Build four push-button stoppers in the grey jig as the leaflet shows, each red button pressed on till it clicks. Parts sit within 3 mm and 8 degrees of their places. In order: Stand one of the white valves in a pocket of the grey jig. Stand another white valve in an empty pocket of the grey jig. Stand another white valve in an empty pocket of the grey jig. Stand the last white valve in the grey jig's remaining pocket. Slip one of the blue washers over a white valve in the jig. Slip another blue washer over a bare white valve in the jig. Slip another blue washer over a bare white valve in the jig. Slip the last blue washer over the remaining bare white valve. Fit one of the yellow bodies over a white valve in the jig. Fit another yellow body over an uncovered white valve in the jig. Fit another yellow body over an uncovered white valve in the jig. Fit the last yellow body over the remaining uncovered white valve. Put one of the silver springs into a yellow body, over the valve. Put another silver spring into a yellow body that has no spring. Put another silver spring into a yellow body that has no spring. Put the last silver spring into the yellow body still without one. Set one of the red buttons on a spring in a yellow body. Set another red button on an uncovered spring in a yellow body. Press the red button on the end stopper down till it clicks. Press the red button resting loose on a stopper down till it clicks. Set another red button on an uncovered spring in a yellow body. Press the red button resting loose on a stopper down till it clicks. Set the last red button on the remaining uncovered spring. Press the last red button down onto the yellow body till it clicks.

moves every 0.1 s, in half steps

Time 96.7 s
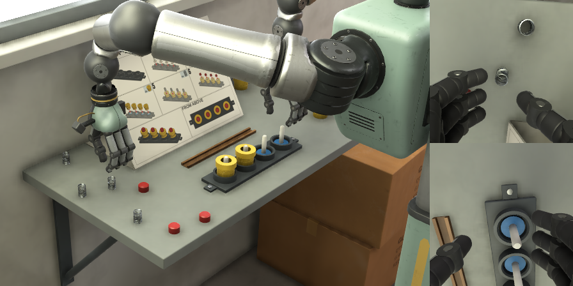C529 R554715675503600498574497433063t500460645i523539646m500540646r477539646e606611711 L446717612504600496425505566031t500525645i523477646m500477647r477477647e472614554

R565498584e589498526
R565498584e589502521
R566498582e589500514
R566498582502500501500
R563498583
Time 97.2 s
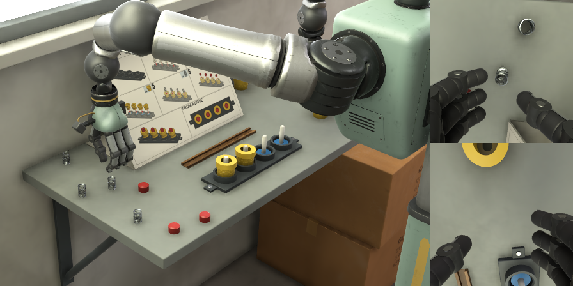C529 R571714698502600498574497433063t500460645i523539646m500540646r477539646e633611716 L446717613504600496425505566031t500525645i523477646m500477647r477477647e472614554

R563500580
R560500576
R549498563
R535498543e530500496
R521498524
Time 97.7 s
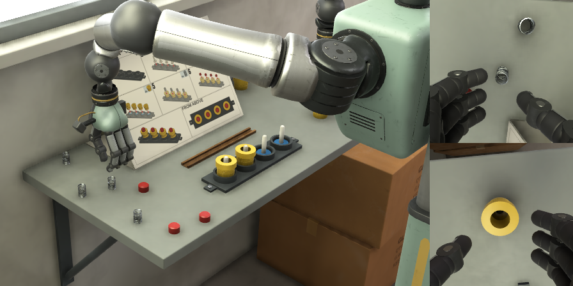C529 R584714715502600498574497433063t500460645i523539646m500540646r477539646e650614715 L446717613504600496425505566031t500525645i523477646m500477647r477477647e472614554

R508498509
hold
hold
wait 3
R499498495
hold
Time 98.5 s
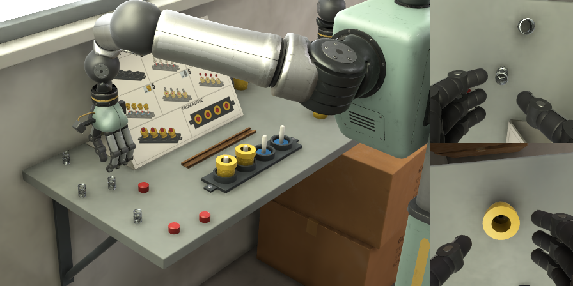C529 R584714716502600498574497433063t500460645i523539646m500540646r477539646e651613715 L446717613503600496425505566031t500525645i523477646m500477647r477477647e472614554

hold
hold
R501528498
R502556497
R502554497
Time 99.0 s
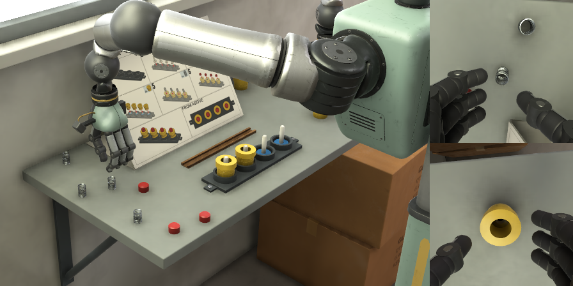C529 R584721715502600498574497433063t500459645i523539646m500540647r477539646e649616716 L446717613503600496425505566031t500525645i523477646m500477647r477477647e472614554

R501534498t500502500i500498500m500498500r500498500e493530505
R501522498t500505500i500495500m500495500r500495500
R503514499502500501500t500509500i500492500m500492500r500491500
Rt500511500i500489500m500489500r500489500
Rt500502500i500499500m500499500r500499500
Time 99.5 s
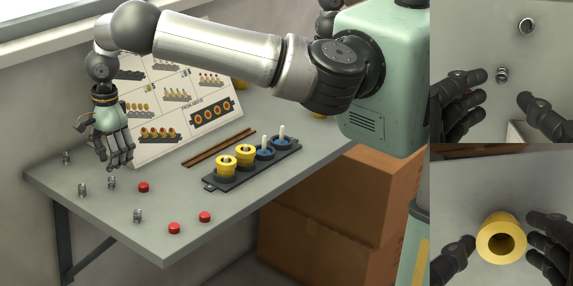C529 R584727715502600498574498433049t500466645i523532646m500533647r477531647e649621717 L446717613503600496425505566031t500525645i523477646m500477647r477477647e472614554

R500498500t500505499i500498500m500497500r500498500
Rt500508498i500497499m500495499r500497499
R498498499t500511498m500494499r500495499
R499494497t500510498i500495500m500492499r500495499
R499472497t500509498i500496500m500490498r500496499
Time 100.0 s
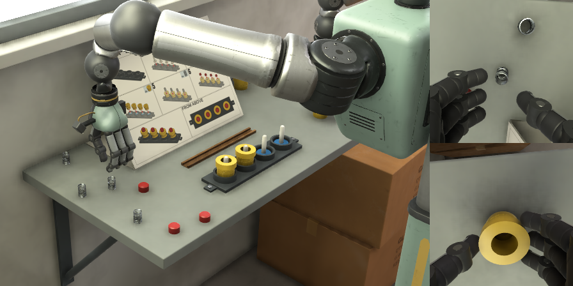C529 R584727716502600499574498433045t500471644i523528645m500534647r477527646e648620717 L446717613504600496425505566031t500525645i523477646m500477647r477477647e472614554

R499448495i500496500m500488498r500496500
R487430479t500509498m500487498
R475426460
R459438439
R449458424e431470500
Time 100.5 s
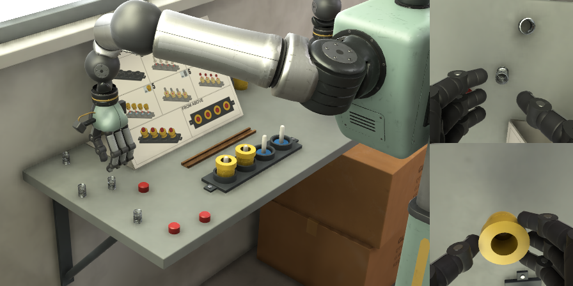C529 R578710708501600499574498433045t500471644i523525646m500533647r477525646e646614716 L446717613503600496425505566031t500525645i523477646m500477647r477477647e472614554

R441476418498500499500e418472499
R440488415498500499500
R441496413
R441498413498500499500
R441498413
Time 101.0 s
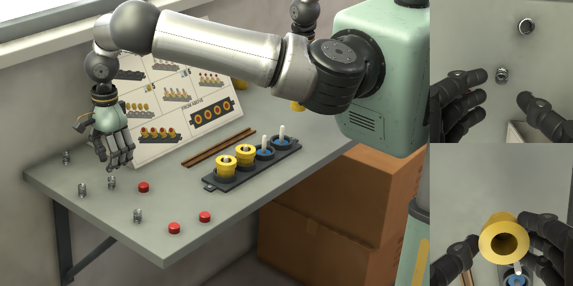C529 R562707685503600498574497433045t500471644i523525646m500533647r477525646e622609714 L446717613504600496425505566031t500525645i523477646m500477647r477477647e472614554

R440498412497500501500e406492476
R440500412e404474463
R440498415e406474455
R446498418498498499500e412490456
R450498423
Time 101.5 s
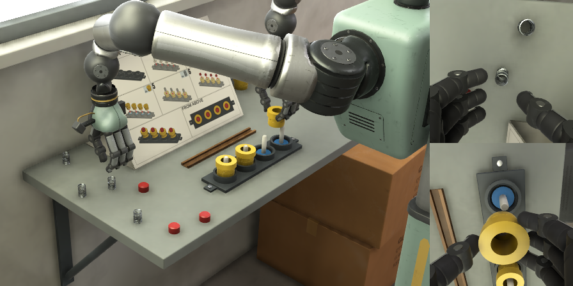C529 R546707661504600497574495433045t500471644i523525646m500533647r477525646e596604704 L446717612504600496425505566031t500525645i523477646m500477647r477477647e472614554

R462498446
R478498466
R491498483
R500498496
hold
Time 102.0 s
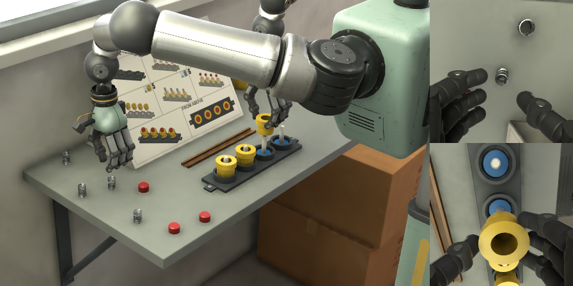C529 R539707652504600497575495434045t500471644i523525646m500533647r477525646e588605699 L446717612504600496425505566031t500525645i523477646m500477647r477477647e472614554

hold
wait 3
R503500502
hold
hold
hold
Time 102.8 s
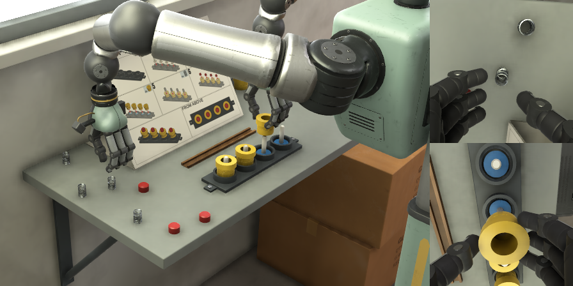C529 R539707652504600497575495434045t500471644i523525646m500533647r477525646e588605699 L446717612504600496425505566031t500525645i523477646m500477647r477477647e472614554

R502506501
R502512501
R502516501
R503520499
R504530500
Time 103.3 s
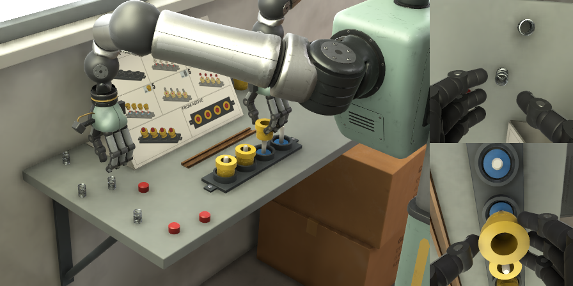C529 R539712653504600497575495434045t500471644i523525646m500533647r477525646e587608699 L446717612504600496425505566031t500525645i523477646m500477647r477477647e472614554

R504542500
R503544499
R503540499t500507499m500491499
R503526499t500502500i500499500m500497500r500499500
R502512501t500499500i500501500m500501500r500501500
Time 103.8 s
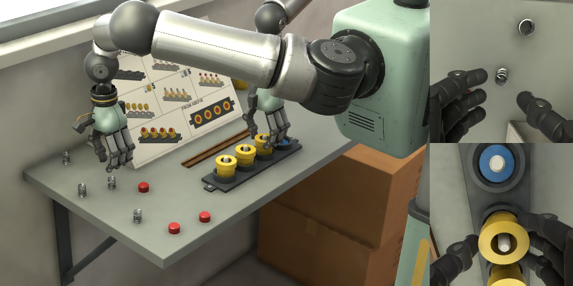C529 R539722653504600497575495434046t500470645i523525646m500534647r477525646e584615699 L446717613504600496425505566031t500525645i523477646m500477647r477477647e472614554

hold
R503500499i500502500m500501500r500502500
Rt500499500m500501500
Rt500497500i500503500m500503500r500503500
Rt500492499i500509500m500506499r500509500 L503498499
R503494502t500491500i500512500m500508499r500512500
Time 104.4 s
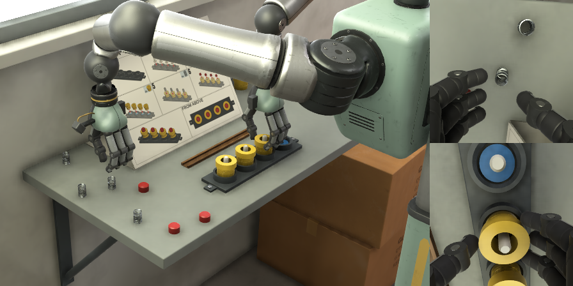C529 R539722653504600497575495434053t500466645i523529646m500537647r477529646e584615699 L446717612504600496425505566031t500525645i523477646m500477647r477477647e472614554

R502472504500502500500m500505499e505478499
R502452513500506500500m500502500r500506500
R501452542500514504500m500499500
R501464574499524509500m500498500
R498480596498530511500t500499500
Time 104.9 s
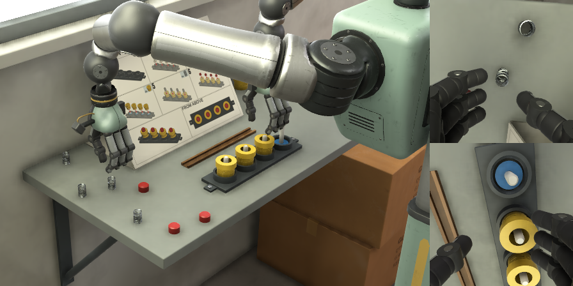C529 R539713662500600497567497426064t500460645i523539646m500541646r477539646e593609704 L446717612504600496425505566031t500525645i523477646m500477647r477477647e472614554

R498492605497534510500m500498500
R497498606498536511500
R498500605498534511500e558508524
R499500603498534511500
R497498602498534511500
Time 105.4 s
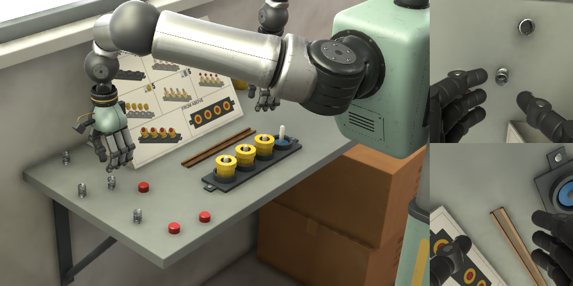C529 R537712691489599496540500408063t500459645i523539646m500540646r477539646e611612712 L446717612504600496425505566031t500525645i523477646m500477647r477477647e472614554

R497498602500534512500
R497498606500536512500
R498500605498536511500
R497500602498534511500
R497498602500534512500
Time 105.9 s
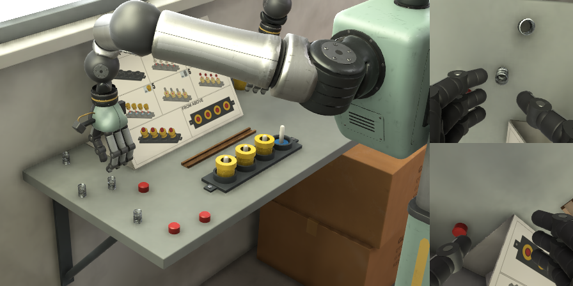C529 R535712720478598500507501400063t500459645i523539646m500540646r477539646e621616716 L446717613504600496425505566031t500525645i523477646m500477647r477477647e472614554

R497498602500534512500e505510503
R497498602498536511500
R495498601498534511500
R497502597501534510500
R498504589501530510500
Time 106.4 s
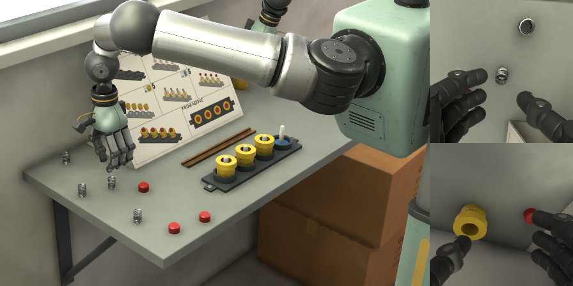C529 R533713749470595507474499403063t500459645i523539646m500540646r477539646e622620716 L446717613503600496425505566031t500525645i523477646m500477647r477477647e472614554

R499510562500522507500
R500516537500514504500
R499510513501506503500
hold
R501496498
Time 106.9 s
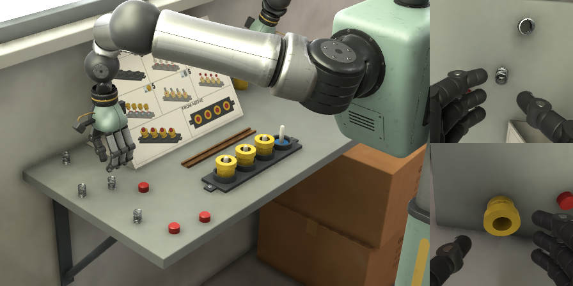C529 R532715759467594510463497407063t500459645i523539646m500540646r477539646e620624716 L446717613504600496425505566031t500525645i523477646m500477647r477477647e472614554

hold
R499502497
R491528499
R485552503
R485550503
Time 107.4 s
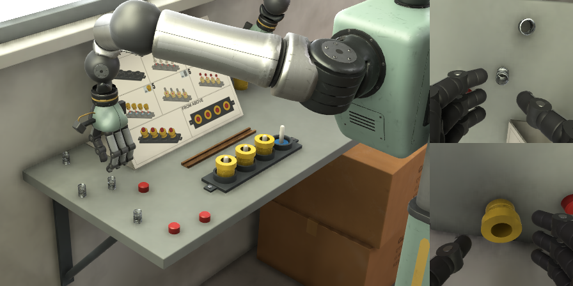C529 R530721759468594510464498407063t500459645i523539646m500540646r477539646e616627716 L446717612503600496425505566031t500525645i523477646m500477647r477477647e472614554

R489532503t500502500i500498500m500498500r500498500
R495520501t500505500i500495500m500495500r500495500
R498510499t500509500i500492500m500492500r500491500
R501502498t500511500i500489500m500489500r500489500
R503500499t500502500i500499500m500499500r500499500
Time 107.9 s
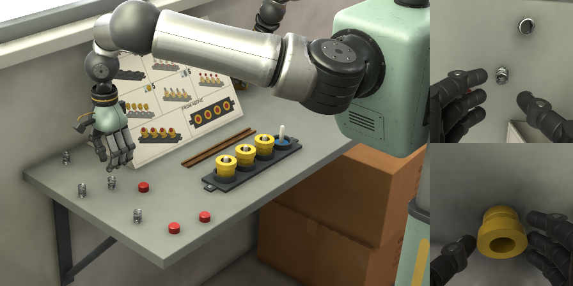C529 R528727760467594510464498407049t500466645i523532646m500533647r477531646e613631715 L446717613503600496425505566031t500525645i523477646m500477647r477477647e472613554

Rt500505499i500498500m500498500r500499500
Rt500508498i500498500m500495499r500498499
R503498499t500510498i500496500m500493499
R503494499t500510498i500495499m500491498r500495499
R502476497m500490499r500496500
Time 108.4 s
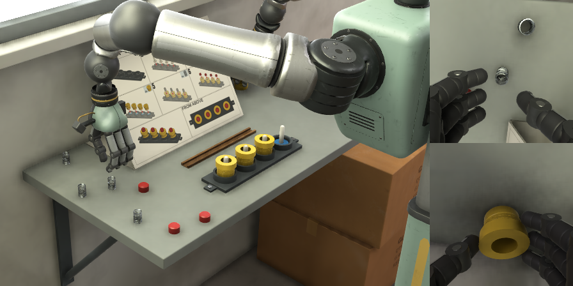C529 R529727760467594510464498407046t500470644i523528646m500534647r477528645e613631715 L446717613504600496425505566031t500525645i523477646m500477647r477477647e472614554

R504454489500496500500i500497499m500489498r500496500
R509442468500488500500t500509498i500497500m500488498
R516442444500480500500m500487498r500497500e534460506
R520452426500472500500e541464505
R523462412500466500500e542468503
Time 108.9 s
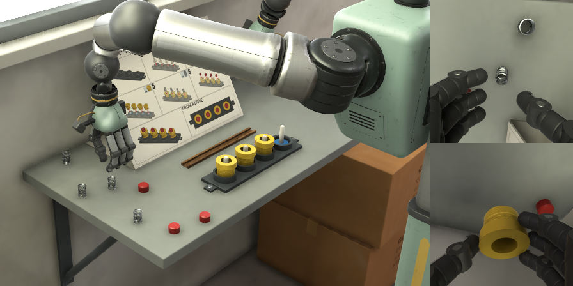C529 R531714749466594506477498403046t500470644i523525646m500534647r477525646e622622717 L446717613504600496425505566031t500525645i523477646m500477647r477477647e472613554

R525474408498466499500
R524478406497464501500
R524486406498464499500
R524486406498464499500
R523490405498464499500
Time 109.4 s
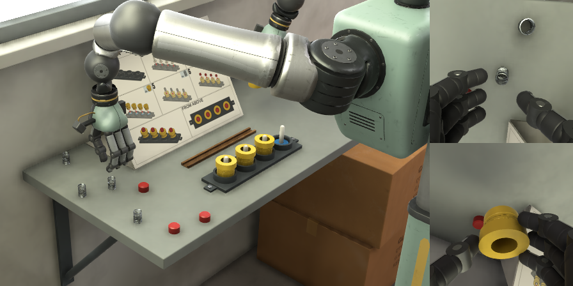C529 R538709723467594494511497401046t500470644i523525646m500534647r477525646e633617717 L446717613504600496425505566031t500525645i523477646m500477647r477477647e472614554

R524492406498464499500
R523492407498464499500e510488499
R524494406497462501500
R523496407497464501500
R524498406498464499500
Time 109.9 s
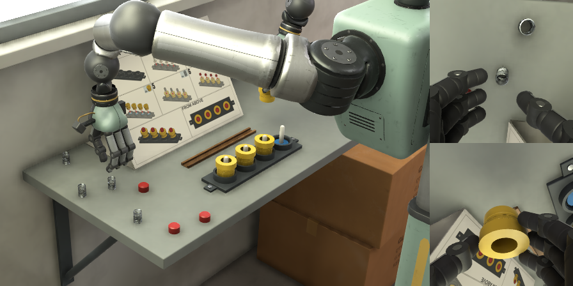C529 R545707697471594482544496410046t500470644i523525646m500534647r477525646e637616717 L446717613504600496425505566031t500525645i523477646m500477647r477477647e472614554

R523498405498464499500
R522498406498464499500e478492499
R522500409500466500500e478488499
R522498418500470500500
R517498438498476499500
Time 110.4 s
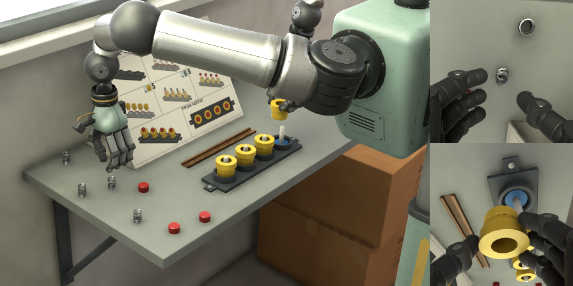C529 R551707672479594473570496429046t500470644i523525646m500534647r477525646e633614716 L446717612504600496425505566031t500525645i523477646m500477647r477477647e472614554

R511498458498484499500
R505498480
R503498495499498502500
hold
R503500499
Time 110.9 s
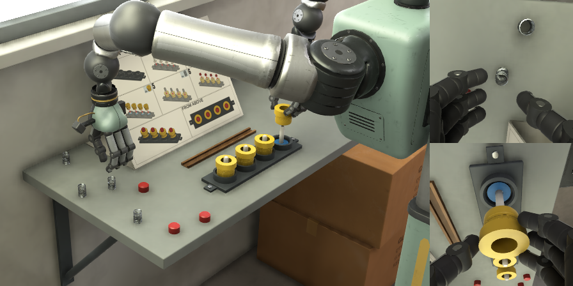C529 R552707667481594471575495435046t500470644i523525646m500534647r477525646e631614716 L446717613504600496425505566031t500525645i523477646m500477647r477477647e472614554

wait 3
R501498498
hold
hold
R501506498 L504530498
R499514497 L506558497501502498500e493544508
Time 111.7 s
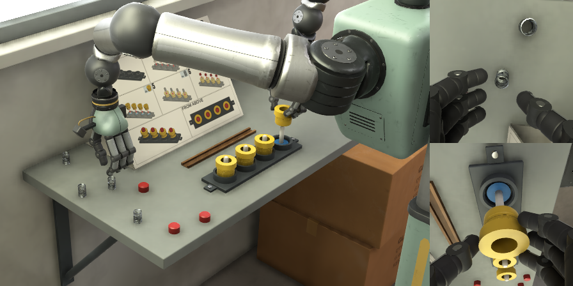C529 R552708667480594471575495434046t500470644i523525646m500534647r477525646e631614716 L446722612504600496426505567031t500525645i523477646m500477647r477477647e472615554

R499518497 L504554498e494542506
R501518498 L501534498t500498500i500501500m500502500r500502500e498528508
R503528499 L503518499t500495500i500504500m500505500r500505500
R503540499 L503510499t500492500i500508500m500508500r500508500
R503546499 Lt500490500i500510500m500510500r500510500
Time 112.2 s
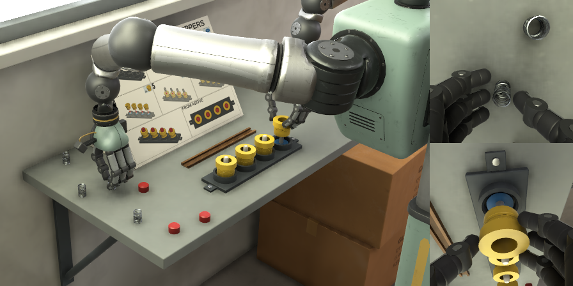C529 R552717667481594471575495435046t500470644i523525646m500534647r477525646e629618717 L446730612504600496426506567020t500520645i523482646m500482647r477482647e471622555

R503542499t500507499m500491498r500498499 Lt500497499i500501500m500501500r500502500
R501526498t500502500i500499500m500497500r500499500 L500498500t500499500i500500501m500501500r500501500
R500510500500500500500t500499500i500501500m500501500r500501500 L500498500t500501500i500502500r500502500
R503504499 Lt500498500i500501500r500501500
Ri500502500m500501500r500502500 L503496499t500494498i500503499m500504499r500503499
